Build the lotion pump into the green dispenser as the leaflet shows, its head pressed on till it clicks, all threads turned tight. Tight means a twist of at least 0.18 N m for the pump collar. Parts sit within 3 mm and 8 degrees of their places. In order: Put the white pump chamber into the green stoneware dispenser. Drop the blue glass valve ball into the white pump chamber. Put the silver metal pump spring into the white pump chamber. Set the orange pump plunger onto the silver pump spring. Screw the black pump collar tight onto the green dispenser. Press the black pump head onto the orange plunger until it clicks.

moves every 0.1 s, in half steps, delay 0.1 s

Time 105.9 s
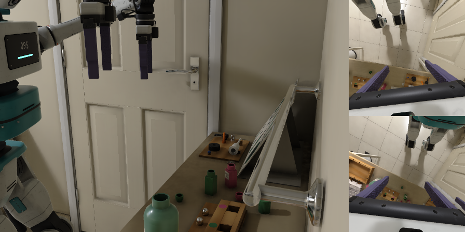C516 R452537475500600500505500600128e409482414 L475552557500600500505500600128e428499614

hold
B504500497
B515500490
B530499480
B544499471
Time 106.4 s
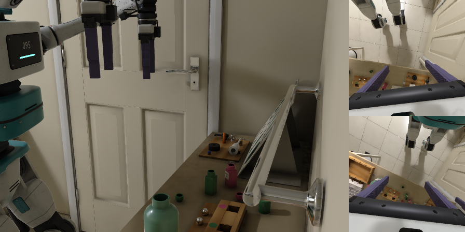C516 R454537473501600500507500600128e410482414 L480552554501600500507500600128e432499613

B553499465
L503502497 B557498462
R499500498 B557498462
B552498465
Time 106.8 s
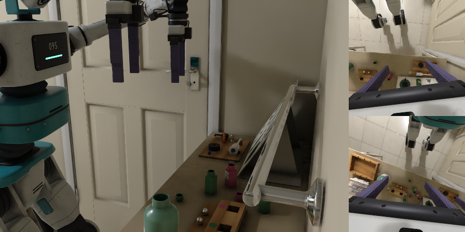C516 R473537459500600500518500598128e421482406 L507553538500600500518500598128e463499602

B544499471
B531499479
B516500488
R497498503 L495496504
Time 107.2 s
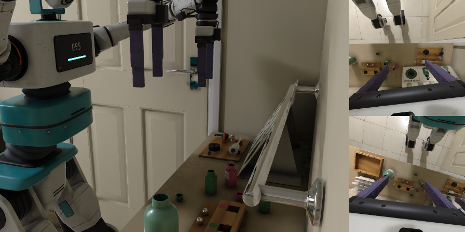C516 R486538448500600500526500597128e430482398 L526553523500600500525500597128e490499589

hold
hold
hold
hold
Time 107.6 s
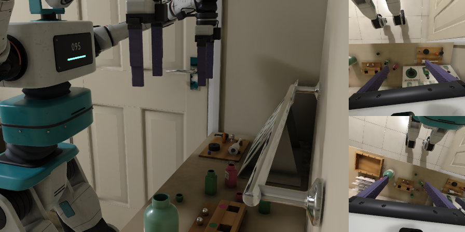C516 R485537448500600500526500597128e430482398 L525552523500600500526500597128e491499589

hold
hold
R502516487508518493476 L514522509502484499460
R504536475514540485500 L528548520506466498460
R505552463523558480500 L538570528509452495460
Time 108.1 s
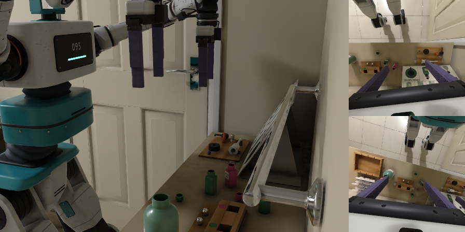C516 R485539447502600502531498595128e429483396 L526554524501600500521499598128e491500589

R505558458530568479500 L546582534509442492460
R504562454537570481500e411566429 L550588539509436492460
R507562454539570484500e406570439 L551588537508436491462
R507562454545570487500e405578450 L550588536508438488500
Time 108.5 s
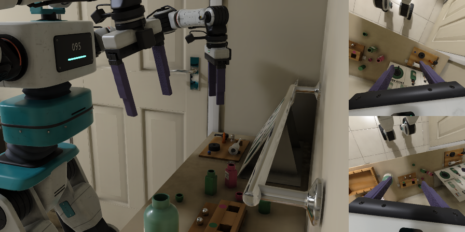C516 R486551438522596517569473567104e413495381 L536571531503600508479493597088e493506589

R504560454547568490500 L550588536507438486500
R504556456552564492500 L549584534507436486500
R505550461555562496500 L546580534507436483500
R506538468558560499500 L539580529505440482500
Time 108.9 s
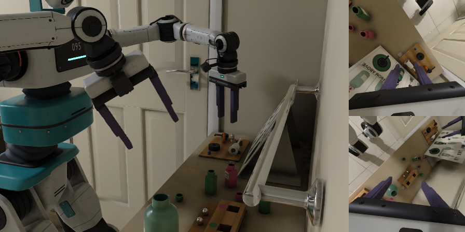C516 R488564428543584534587452511104e392513372 L547590539506599516435491576050e496514586

R506530473559556501500 L531580523504446483500
R504538465561548502500 L518572514504458486500
R503550449561542505500 L508558506502472490500e504522486
R502558439559536507500 L503532500500486494500
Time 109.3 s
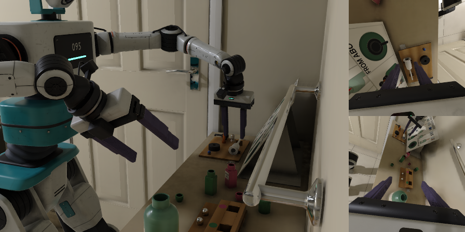C516 R489573421559566547580461453104e376526372 L554608544509597523410498543050e498522581

R501558435556532506500
R499548442548528506500 L500500500
R501534456539522505500
R503518476524512503500
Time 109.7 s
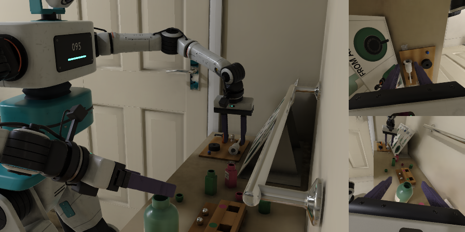C516 R489585408569547554565491425104e371529374 L554612544510597524407500538050e498524580

hold
hold
hold
R500498500
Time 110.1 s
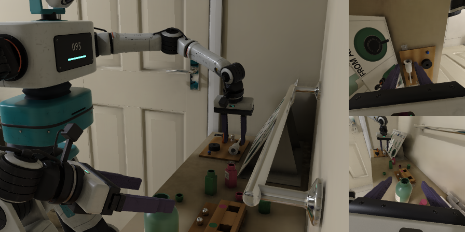C516 R489587405572542555561500421104e372528373 L554612544510597524407500538050e498524580

hold
R503508503 L498508501
R508526512 L497526503
R513544518 L495542504
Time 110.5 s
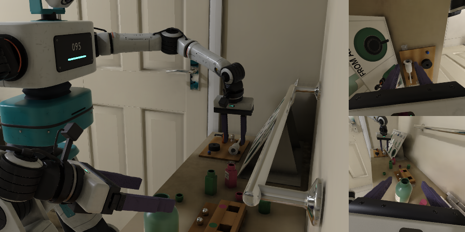C516 R489587405572542555561500421104e373528373 L554612544510597524407500538050e498524580

R517558522 L497544503
R517560520 L498536501
R515548514 L499528498
R511534509 L500516500
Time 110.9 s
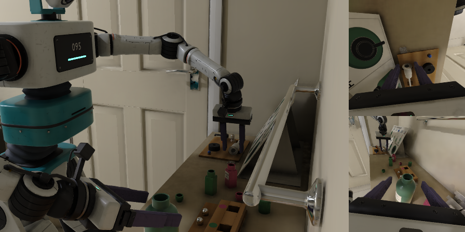C516 R493599409572542556561500421104e383527371 L553621545510597524407500538050e498528580

R509526508 L500508500
R507520505e506520500 L500502500e499502498
R504510502 Le500498500
hold
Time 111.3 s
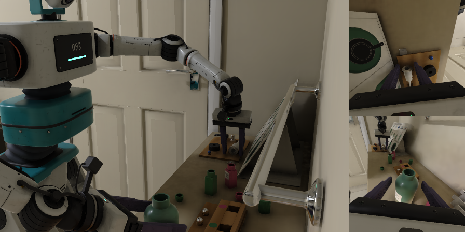C516 R495605411572542556561500421104e388529371 L553623545510597524407500538050e498530579

hold
hold
hold
R498500501500500500460 L500500500500500500460
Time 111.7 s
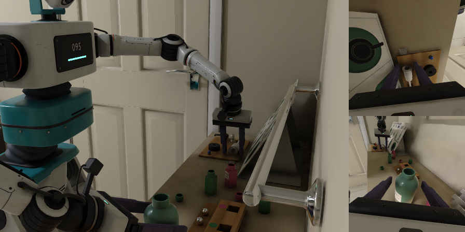C516 R495605411572542555561500421104e388530371 L553623545510597524407500538050e498529579

R500500500500500500460 L500500500500500500460
R500500500500500500460 L500500500500500500460
R500500500500500500460
R500500500500500500460 L500500500500500500460
R500500500500500500490 L500500500500500500490
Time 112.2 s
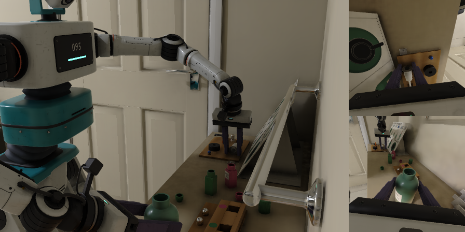C516 R495605411572542555561500421073e388530371 L553623545510597524407500538035e498529579

R500496500500500500490 L500500500500500500490
R500474500500500500490 L500500500500500500490
R500444500
R501414504
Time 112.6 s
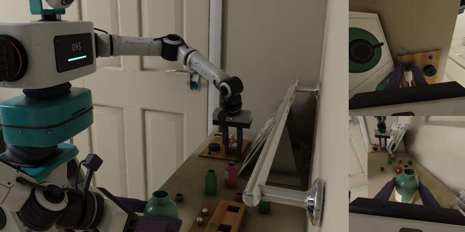C516 R495602411572543555561500421073e387529371 L553623545510597524407500538035e498529579

R502398511
R513412539
R522438571
R527466594
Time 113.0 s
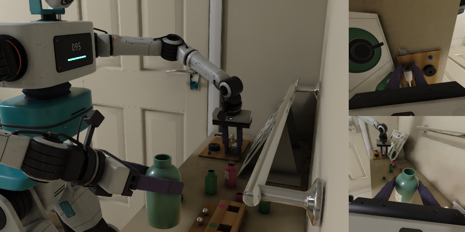C516 R497583417572543555561499421073e379527372 L553623545510597524407500538035e498529579

R529486602
R530496607
R530498607 L500496500
R532498605 L500474500
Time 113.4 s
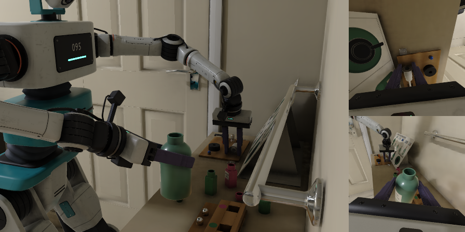C516 R504580439572542555561500421073e390524371 L553623545510597524407500538035e498529579

R530500604 L500446500
R530502604e621458537 L496422495497500503500
R530502604e617470549 L491412492490500504500
R529500605 L487424485474498507500
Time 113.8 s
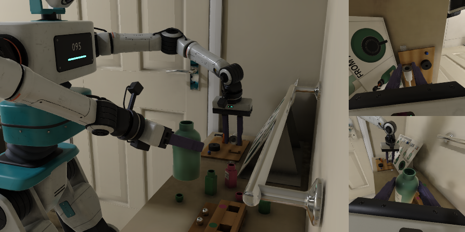C516 R511580462572542555561500421073e416513376 L553610544509597522408500538035e498524582

R530500607 L481446479457496514500
R532500605 L480448475448496517500
R532500605 L478440472446498518500
R532498605 L476434470446498518500
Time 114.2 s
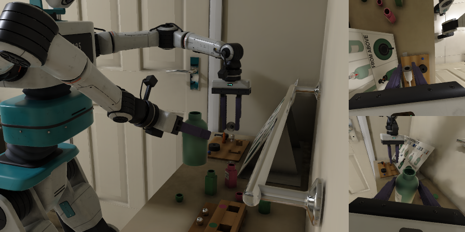C516 R518580486572542555561500421073e440508391 L549597540500599490406503535035e494520594

R532500605 L476432470446496518500
R532502603 L478430472446496518500
R530504601 L476428473446498518500
R526532587 L476428473445498519500
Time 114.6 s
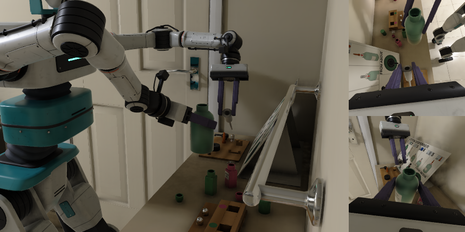C516 R525581509572543555561500421073e456507411 L544581533488587451405504531035e488523605

R521564567 L476426473445498519500
R513582536e524574540 L479428476448498519500e488520516
R506584510 L480434477448500519500e488524513
R500568497 L484446482446500521500e492532507
